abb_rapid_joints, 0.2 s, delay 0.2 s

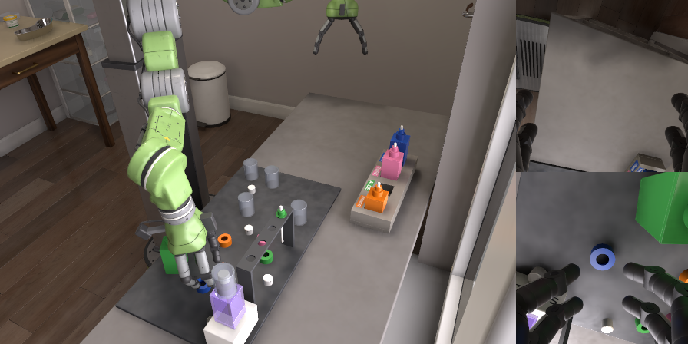R joints 62 15 12 72 148 122 -33, 339 -591 812, 16 6 -98, -35 94 0, 40, tips 19 -28 146, 18 28 146, -18 28 147, -18 -28 146. L joints 13 -33 78 69 128 151 -61, 427 232 945, 3 -17 -99, 99 17 0, 126, tips 18 74 147, 18 -74 147, -18 -74 147, -18 74 147. Torso joints 751. Base. Camera 662 -1070 1453, -31 74 -59, 94 34 -6
T_ROB_R: MoveAbsJ [62.0,15.5,12.5,72.0,148.0,122.0,-32.9], vmax, fine, tool0;
T_ROB_R: g_MoveTo 40.1;
T_ROB_R: Set_thumb [18.6,-27.8,146.1];
T_ROB_R: Set_index [18.4,28.3,146.3];
T_ROB_R: Set_middle [-18.4,27.9,146.6];
T_ROB_R: Set_ring [-18.4,-27.7,146.5];
T_ROB_L: MoveAbsJ [12.9,-32.7,77.5,69.2,128.0,151.1,-61.4], vmax, fine, tool0;
T_ROB_L: g_MoveTo 126.1;
T_ROB_L: Set_thumb [18.4,74.0,146.6];
T_ROB_L: Set_index [18.4,-74.1,146.5];
T_ROB_L: Set_middle [-18.4,-74.1,146.5];
T_ROB_L: Set_ring [-18.4,74.1,146.5];
Set_torso [750.8];
Set_base [0.0,0.0,0.0];

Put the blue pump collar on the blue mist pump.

T_ROB_R: MoveAbsJ [61.7,16.4,10.2,70.2,150.7,116.9,-29.3], vmax, fine, tool0;
T_ROB_R: g_MoveTo 37.5;
T_ROB_R: Set_thumb [18.6,-25.8,146.1];
T_ROB_R: Set_index [18.4,26.3,146.3];
T_ROB_R: Set_middle [-18.4,24.9,146.6];
T_ROB_R: Set_ring [-18.4,-24.7,146.5];
Set_base [0.2,0.0,0.0];
